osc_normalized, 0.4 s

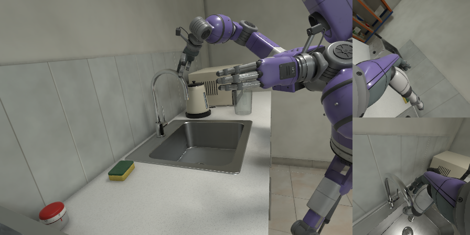R 453 -479 499, 42 -13 -90, -30 -96 0, 51, tips 16 15 124, 23 82 125, 6 79 125, -10 42 61. L 469 -39 514, 46 -88 -9, -89 -46 -5, 96, tips 15 12 123, 21 -106 124, 4 -106 125, -13 -107 122. Camera 771 390 573, -28 -91 -29, -93 33 -14

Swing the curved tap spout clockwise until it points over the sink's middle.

[-0.015, 0.009, 0.036, 0.000, 0.000, 0.000, -0.15, 0.000, 0.000, 0.000, 0.006, -0.007, 0.002, 0.006, 0.004, -0.001, 0.000, -0.006, 0.018, 0.000, 0.000, 0.000, 0.000, 0.000, 0.000, -1.00, 0.000, 0.000, 0.000, 0.000, 0.000, 0.000, 0.000, 0.000, 0.000, 0.000, 0.000, 0.000]
